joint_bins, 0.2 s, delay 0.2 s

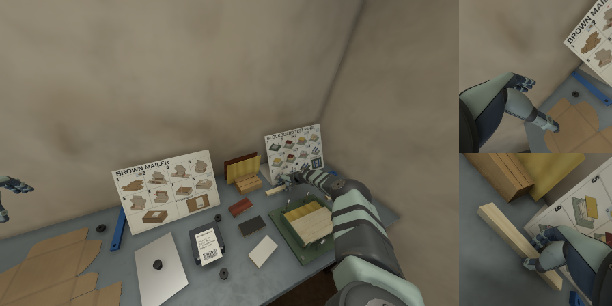R joints 87 55 35 46 0 -22 -62, 564 -545 18, 0 1 -100, 100 2 0, 24, tips 13 21 105, 20 59 105, 6 57 106, -8 34 55. L joints 146 48 35 77 52 -21 -60, 582 404 358, 0 0 -100, -100 0 0, 81, tips 13 10 103, 18 -89 104, 3 -89 105, -11 -90 102. Torso joints 818. Base. Head -22 37. Camera 136 -33 715, 74 -30 -60, -38 -93 0

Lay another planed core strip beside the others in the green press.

128 128 128 128 128 128 128 19 129 137 125 127 126 127 127 124 126 128 128 126 128 128 128 128 128 128 128 255 128 128 128 128 128 128 128 128 128 128 128 128 128 128 128 128 128 128
